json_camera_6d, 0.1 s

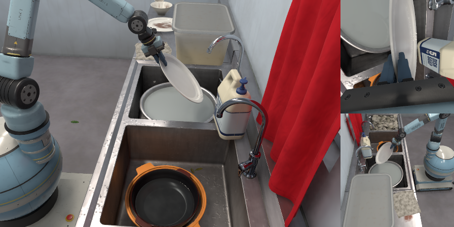R -33 -234 1307, 46 70 54, 89 -35 -30, 10. Camera 1107, 3 -78 -62
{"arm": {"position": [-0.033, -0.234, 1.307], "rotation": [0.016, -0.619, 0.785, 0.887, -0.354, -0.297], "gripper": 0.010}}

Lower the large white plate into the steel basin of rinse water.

{"arm": {"position": [-0.018, -0.257, 1.359], "rotation": [-0.106, -0.609, 0.786, 0.870, -0.440, -0.224], "gripper": 0.000}}
